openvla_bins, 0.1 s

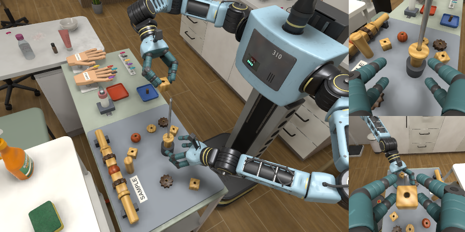R -33 -113 669, 31 95 2, -90 30 -33, 29, tips 19 -23 131, 19 23 131, -19 24 131, -19 -24 131. L 9 124 802, -69 -5 72, 60 -59 54, 64, tips 19 40 131, 19 -40 131, -19 -39 131, -19 39 131. Base. Camera 825, 7 -63 -78

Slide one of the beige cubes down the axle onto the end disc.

128 128 127 128 128 128 68 128 128 128 128 128 128 128 128 128 128 128 128 120 144 125 128 122 123 147 128 128 128 128 128 128 128 128 128 128 128 128 128 128 128
